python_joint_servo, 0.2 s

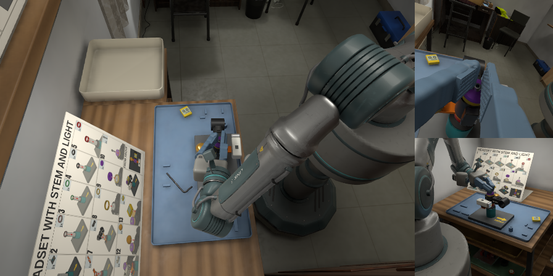R joints -47 62 83 -47 98 -29, 480 218 172, 9 -96 -26, -99 -10 6, 7. Torso joints 263. Camera 464 571 801, 8 -48 -88, -98 -22 3
arm.servo_j([-0.815, 1.081, 1.455, -0.816, 1.716, -0.501])
arm.gripper.move(0.007)
torso.move(0.263)

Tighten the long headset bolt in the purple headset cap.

arm.servo_j([-0.814, 1.083, 1.456, -0.817, 1.715, -0.500])
arm.gripper.move(0.022)
